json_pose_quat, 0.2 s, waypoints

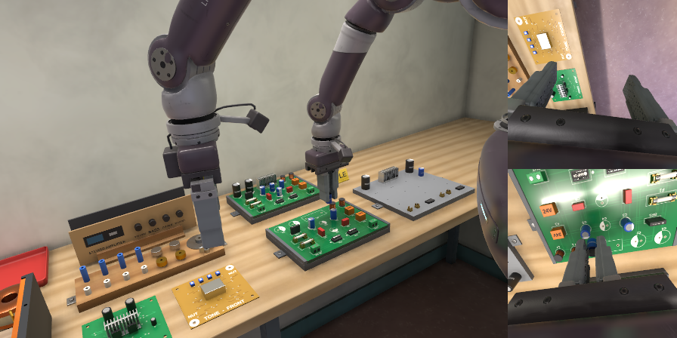R 447 -237 82, 0 0 -100, 57 82 0, 14. L 494 179 235, 0 0 -100, -59 81 0, 94. Base. Camera 205 538 482, 47 -81 -36, -88 -46 -11
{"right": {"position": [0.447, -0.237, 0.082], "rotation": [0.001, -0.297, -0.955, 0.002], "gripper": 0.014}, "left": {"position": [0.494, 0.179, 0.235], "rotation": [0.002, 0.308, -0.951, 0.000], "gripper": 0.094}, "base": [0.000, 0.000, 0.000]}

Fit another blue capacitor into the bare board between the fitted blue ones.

{"right": {"position": [0.458, -0.215, 0.043], "rotation": [0.003, -0.293, -0.956, -0.002], "gripper": 0.000}, "left": {"position": [0.494, 0.178, 0.235], "rotation": [0.000, 0.305, -0.952, -0.002]}}
